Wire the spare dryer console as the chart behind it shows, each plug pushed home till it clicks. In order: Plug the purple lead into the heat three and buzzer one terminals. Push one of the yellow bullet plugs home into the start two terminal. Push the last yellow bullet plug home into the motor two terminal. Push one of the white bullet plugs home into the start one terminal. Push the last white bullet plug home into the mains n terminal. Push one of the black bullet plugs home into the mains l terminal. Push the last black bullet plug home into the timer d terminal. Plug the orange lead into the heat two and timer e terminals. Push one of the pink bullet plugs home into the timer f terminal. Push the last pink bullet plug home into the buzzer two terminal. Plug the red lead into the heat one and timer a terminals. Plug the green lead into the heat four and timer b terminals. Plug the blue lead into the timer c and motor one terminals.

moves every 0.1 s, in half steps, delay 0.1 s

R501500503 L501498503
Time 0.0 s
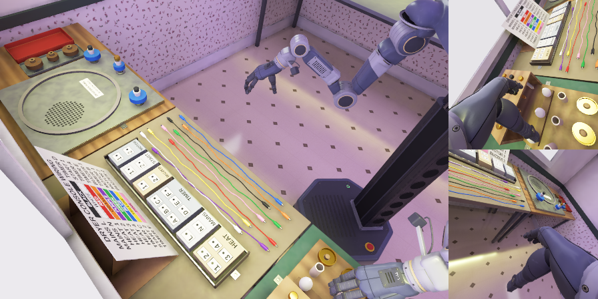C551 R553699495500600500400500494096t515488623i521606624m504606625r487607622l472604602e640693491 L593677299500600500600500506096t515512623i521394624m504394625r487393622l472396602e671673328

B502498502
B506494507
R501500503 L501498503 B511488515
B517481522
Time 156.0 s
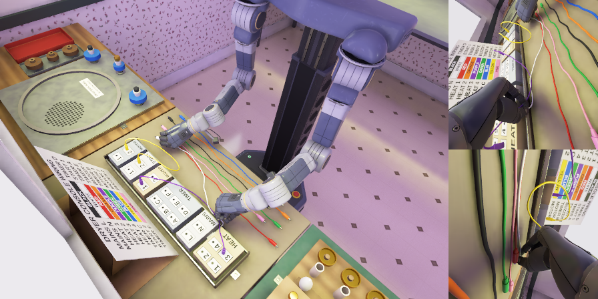C551 R456725443429557541453504412000t515538625i516556627m507544574r490540566l479539560e535699517 L518717358489597477590500457000t513460623i518449625m506456568r490459560l479460554e593693408

Rt501514496i502485495m500500497r500500497
R500500504t501513496i503485495l501500497
R503496503m500500497r500500497l501501497
R503490503t501510497i502488496m500500497r500500497
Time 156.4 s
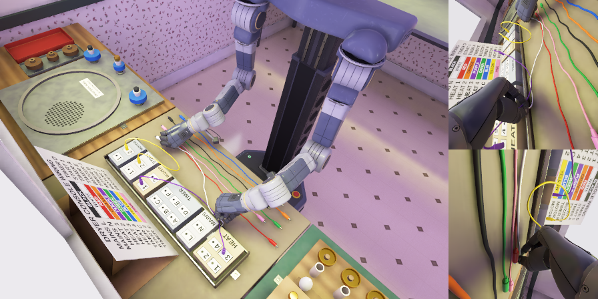C551 R456725443429557541453504412000t515540625i516555626m507544571r491540564l479539557e535699517 L518717358489597477590500457000t513460623i518449625m506456568r490459560l479460554e593693408

R504482500t501508497i501490496m500500497l500500498
R505478498t501506498i500492497m500500497r500500497l500500498
R504484500m500500497r499501498
Ri501492498m500500498l500501499
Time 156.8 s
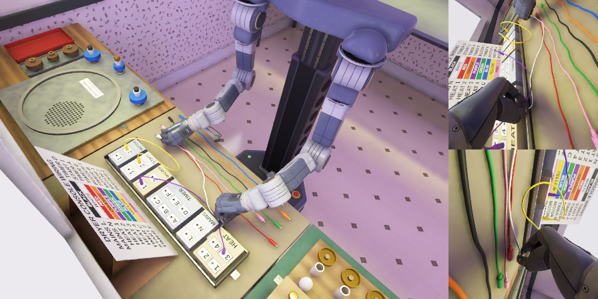C551 R457722443429557541453505412000t515539625i516554626m507544567r491540560l479540554e535699516 L518717358489597477590500457000t513460623i518449625m506456568r490459560l479460554e593693408

Rr499502499
hold
hold
Rt501507498i501493498
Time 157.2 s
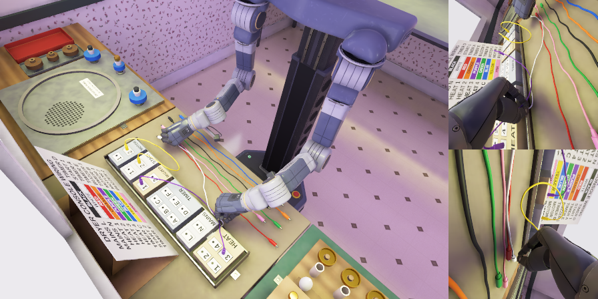C551 R457721443429557541453505412000t515541624i517552626m507544566r490542559l479541554e535699516 L518717358489597477590500457000t513460623i518449625m506456568r490459560l479460554e593693408

Rt501508498i502492497l500500499
Rt501508497i502491497m500500499r500501499
R496498505497498501500t501504498i501497498m500500501r500500501l500500501
R490496509494494504500t500496499i498508500m500500505r500500503l501498503
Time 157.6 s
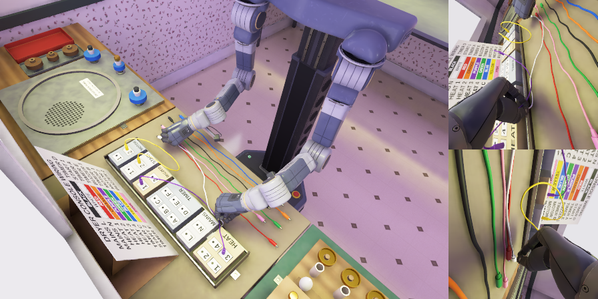C551 R457721443429557541453504412000t515540625i518550625m507544566r490542558l478541553e535699516 L518717358489597477590500457000t513460623i518449625m506456568r490459560l479460554e593693408

R489494511492492503500t500490500i497515501m500499508r500498506l501499506
R488494513492492503500t500490500i498514500m500500506
R489494511494494504500m500500502l500500504
R495496507495496502500m499500502r500500502
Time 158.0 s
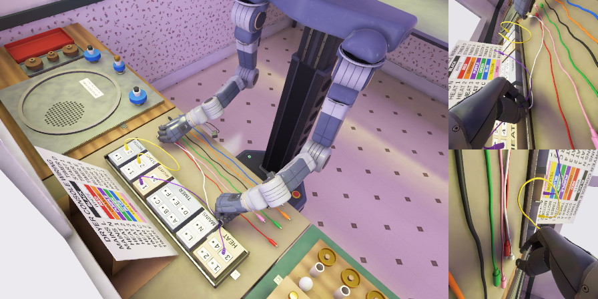C551 R454720445425557534458498409007t515531624i515563626m507543573r490540564l479539559e538698520 L518717358489597477590500457000t513460623i518449625m506456568r490459560l479460554e593693408

R499496504
hold
hold
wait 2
R504510506500498500500
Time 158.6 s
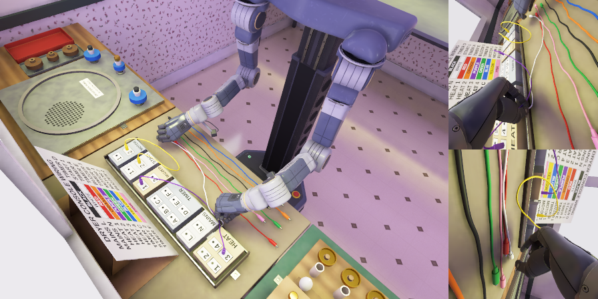C551 R454720445425558532459496409010t515529624i515565626m506543575r490540566l478539560e540698521 L518717358489597477590500457000t513460623i518449625m506456568r490459560l479460554e593693408

R507522509500494500500
R504524506
R501520503499496502500
R501514503
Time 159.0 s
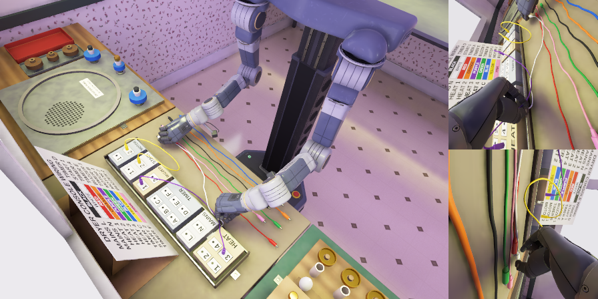C551 R454724446424557530461496408010t515529624i515565626m506543575r490540566l478539560e541698523 L518717358489597477590500457000t513460623i518449625m506456568r490459560l479460554e593693408

R502508501t500504500i500495500
R500504500t500505500
R500504500i500494500
Rt502505500i501493500
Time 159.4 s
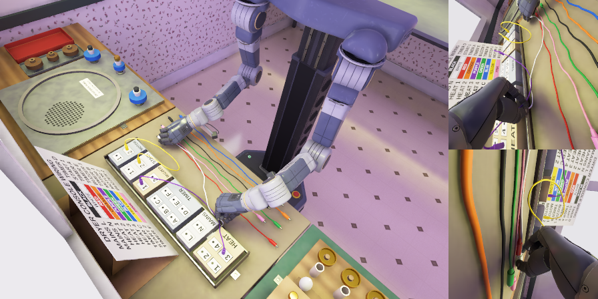C551 R454725446423557529462496407006t513532624i515562626m506543575r490540566l478539560e542697523 L518717358489597477590500457000t513460623i518449625m506456568r490459560l479460555e593693408

R501506503t502505500i501493499
R500504504i501492499
R500502504t501505500i501491499
R501498503t501503499i501493498m500500499
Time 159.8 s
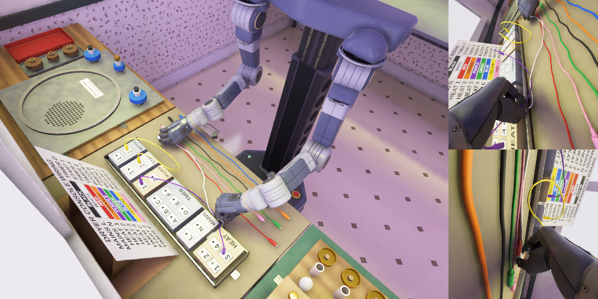C551 R454725446423557529463496407001t514535625i516559627m506543575r490540566l478539560e542697523 L518717358489597477590500457000t513460623i518449625m506456568r490459560l479460554e593693408

R503490503t502508497i502489496m501500497r500500498l501500498
R504480501t502512496i502487495r500500497l501500497
R507474499t501509497i501493497m500500497
R505482498t501507498i501494498m500500497r500500497l501500497
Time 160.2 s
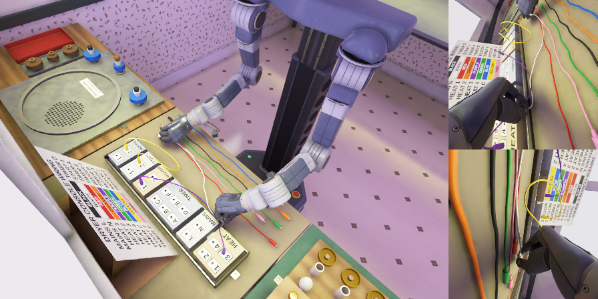C551 R455723446423557529462496408000t515535625i516556626m507543572r490540564l479539558e542697523 L518717358489597477590500457000t513460623i518449625m506456568r490459560l479460554e593693408

R502492501m500500497r500500497
Rm500500497l500500498
Rm500500497r500501498l500500498
hold
hold
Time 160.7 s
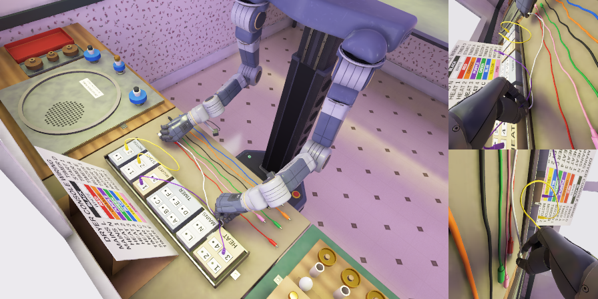C551 R455721446423557529462496407000t515535624i516557626m506544568r490541560l479539555e542697523 L518717358489597477590500457000t513460623i518449625m506456568r490459560l479460555e593693408

R498490499499502493500t500508498i501492498m500501498r500501499l500501499 Lt502498499i501500500m500500501r500500501l500500501
R497480497495504485500r500501498 L502496501499498502500t501505500i500493501m500500503r500500502l500500502
R494466493490504477500i501492497l500501499 L501492503499494502500t501512500i499486501m500500505r500501505
R493454491487506469500m500500499l500501499 L501490503500494500500t500514501i498484501m500500505r500501505l500500502
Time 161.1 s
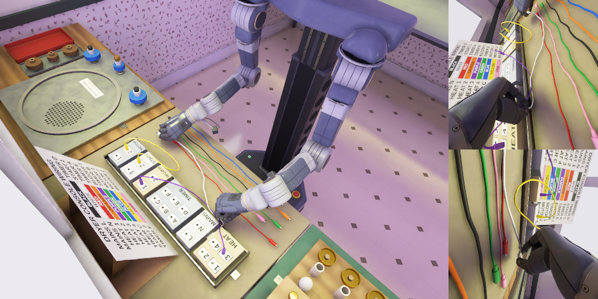C551 R455719445429564529460497408001t514535624i516557626m506545566r490542558l478540553e540698521 L518717358489597477591500458000t514461623i518446626m506456570r490459562l479460556e593694409

R491448490486506466500 L501488503500494500500t500510501i497489500r500501503l500500502
R490446487486506466500 L502488501500494500500i498496500
R491446486485506468500 L503488503500494500500t501501500l500500502
R488450482483506467500 L503488503500492500500t501499500
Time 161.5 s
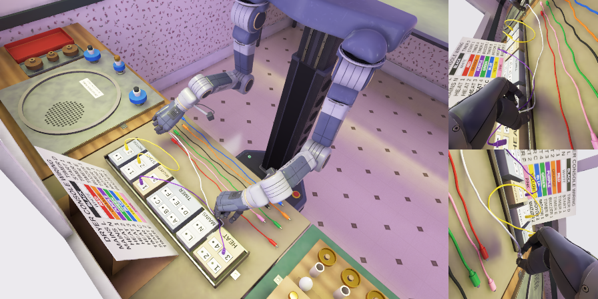C551 R453708442448582523455497411001t514535625i516557626m506545565r490542558l478541553e532699511 L518715358490597476593500463014t514473624i516433626m506456574r490460566l478460558e593694409

R483456478483506467500 L503488503500492500500
R477462471483508467500 L502490505500494500500l501501501
R472470467483508467500 L502490505500494500500
R471478465482506469500 L502488505500494500500
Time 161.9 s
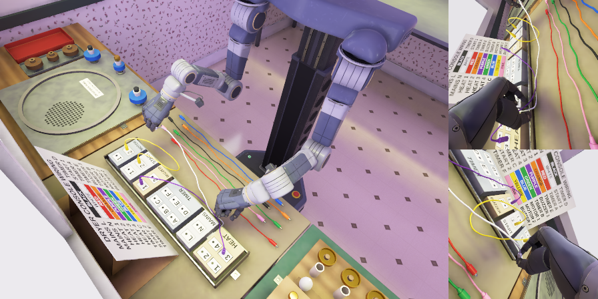C551 R450699436472595514450498413001t514535625i516557626m506545565r490542558l478541553e519698498 L519712359491597476595500468013t514472624i516433626m506456574r490460566l479461560e593694410

R470486462481506471500 L504490506500494500500
R468490461481508471500 L504490506500494500500
R468492461480508468500 L504490506500494500500t500499500
R468494461480506470500 L504490506500494500500
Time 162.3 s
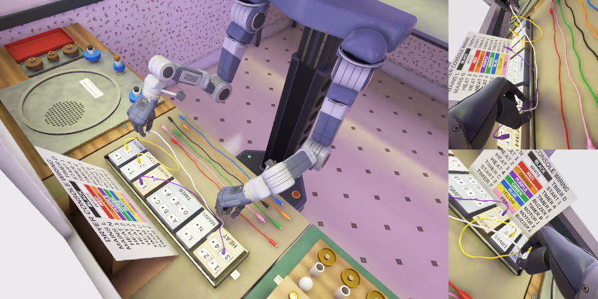C551 R444697426496600501445498417001t514535625i516557626m506545565r490542558l478541553e507693488 L519710360493597475596500472013t515472624i516433626m506456574r490460566l479461560e594694411

R468494461479506472500 L503490508500494500500
R468494461479508472500 L503490508500494500500
R468494461479508472500 L505490509498494499500
R469494464479508472500 L505492509500492500500
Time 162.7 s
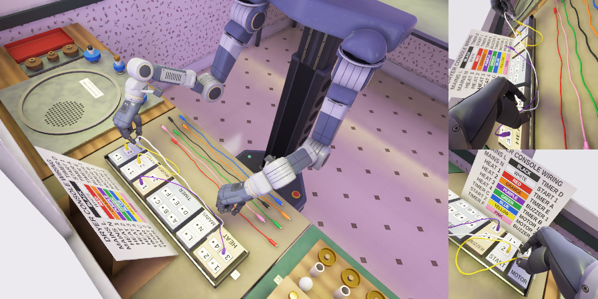C551 R437696417518597485440499420001t514535625i516557626m506545565r490542558l478541553e499687482 L520708361494597475597500477012t515471624i516433626m506456574r490460566l479461560e594695412

R470496462479508472500t502510497i502491498m500500499r500501499l500500499 L503492508500492500500
R471502460478506474500t501509497i501493498 L504492506500494500500
R478514463482506480500i501492498 L505492509500494500500
R487528469488504487500t501509497 L505492509500494500500
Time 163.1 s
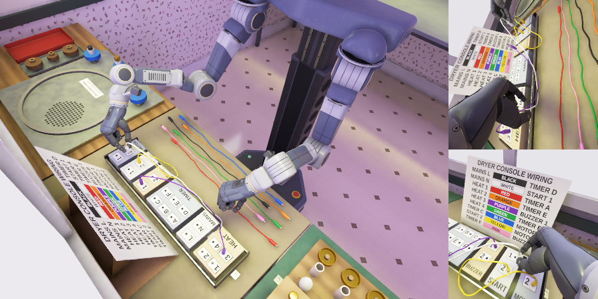C551 R431696407537587469436499423000t514536624i516557626m506545564r490543557l478541552e492680477 L521707362495597475598500482012t515471624i516433626m506456574r490460566l479461560e594695413

R498536478t502510497i502490497m500500499 L505492509500494500500
R503536486t502511496i502488495r499500499 L503492508500494500500
R506532491t501510497i502489496l500501499 L503494508500494500500
R505526493t501507498i501492498 L504496506500494500500
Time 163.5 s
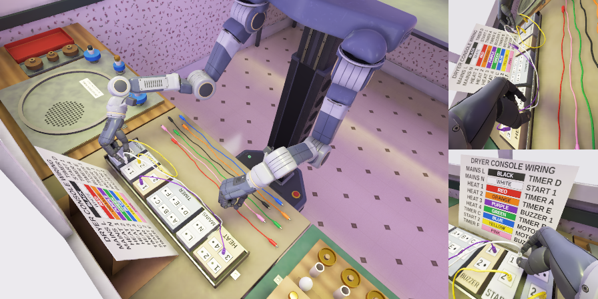C551 R430703402540585465436499424000t515536624i516557626m506545564r490543557l478541552e491679476 L521705364497597474599500487012t515471624i516433626m506456574r490460566l479461560e595696415

R504518495t501508498i501493498l501500500 L503498503500496500500
R504510500m500500501r500500501 L501498503500496500500
Ri501492497
R502498501
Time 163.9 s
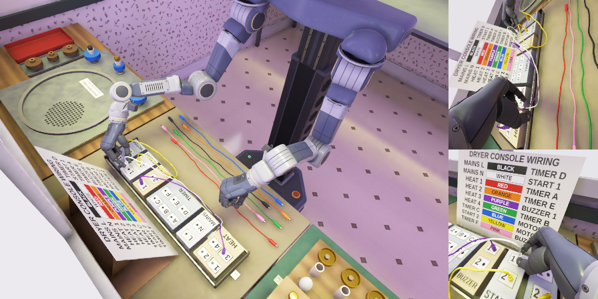C551 R431707401540585465435499424000t514536624i516557626m507545564r490543557l478541551e492679476 L521705364498597474600500491012t515471624i516433626m506456574r490460566l479461560e595696416

hold
hold
hold
R502500501493502495500
R503502503488502491500
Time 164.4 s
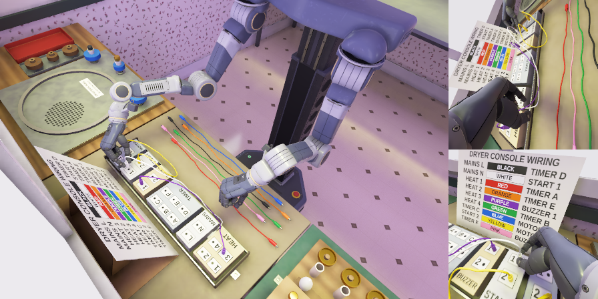C551 R430707401540585465435499424000t514536624i516557626m507545564r490543557l478541552e492679476 L522705364498597474600500491012t515471624i516433626m506456574r490460566l479461560e595696416

R503504503
R501506503
R502506501
R502504501
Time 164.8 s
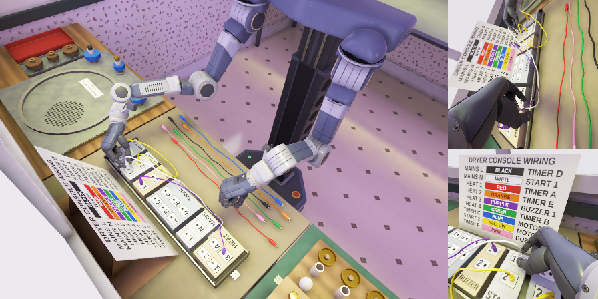C551 R431708401543581461435498424000t514536624i516557626m507545564r490543557l478541552e493680476 L521705364498597474600500491012t515471624i516433626m506456574r490460566l479461560e595696416

R502504501
R501506503
R501508503
R504510501t500510497i502491497
